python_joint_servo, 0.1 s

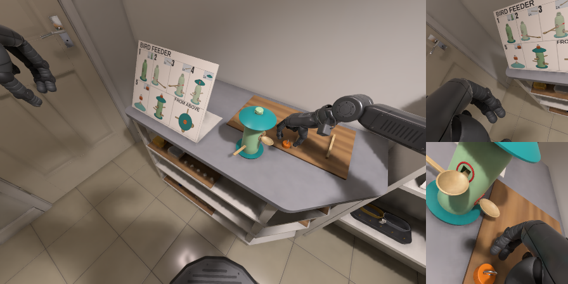R joints 94 58 -95 89 100 -46 -21, 567 -269 43, 0 0 -100, 69 72 0, 44, tips 15 17 124, 24 76 125, 6 77 125, -10 40 67, -22 40 60. L joints 154 71 -103 119 92 -98 59, 398 329 344, 0 0 -100, -97 -25 0, 28, tips 15 -25 125, 23 -68 125, 7 -69 126, -10 -40 66, -21 -39 60. Torso joints 205. Base. Camera 142 3 507, 66 2 -75, 3 -100 0
right.servo_j([1.639, 1.012, -1.663, 1.549, 1.753, -0.808, -0.362])
right.gripper.move(0.044)
right.move_thumb(0.015, 0.017, 0.124)
right.move_index(0.024, 0.076, 0.125)
right.move_middle(0.006, 0.077, 0.125)
right.move_ring(-0.010, 0.040, 0.067)
right.move_little(-0.022, 0.040, 0.060)
left.servo_j([2.682, 1.234, -1.804, 2.076, 1.610, -1.714, 1.027])
left.gripper.move(0.028)
left.move_thumb(0.015, -0.025, 0.125)
left.move_index(0.023, -0.068, 0.125)
left.move_middle(0.007, -0.069, 0.126)
left.move_ring(-0.010, -0.040, 0.066)
left.move_little(-0.021, -0.039, 0.060)
torso.move(0.205)
base.move(0.000, 0.000, 0.000)

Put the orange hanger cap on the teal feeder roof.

right.servo_j([1.607, 1.007, -1.665, 1.540, 1.744, -0.779, -0.373])
right.move_thumb(0.014, 0.017, 0.124)
left.move_ring(-0.010, -0.041, 0.065)
